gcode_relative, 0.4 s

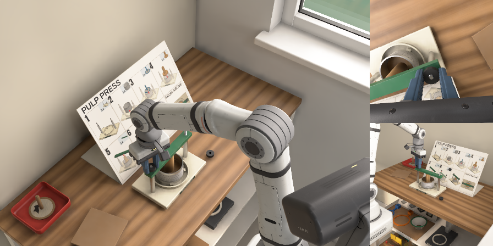R 503 -3 949, 0 0 -100, 26 96 0, 25. Base. Camera -70 598 2061, 40 -54 -74, -80 -60 1

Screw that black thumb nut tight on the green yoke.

G91 G1 X0.1 Y-0.3 Z-0.2 A-0.4 B-0.3 C-51.5 S17.1
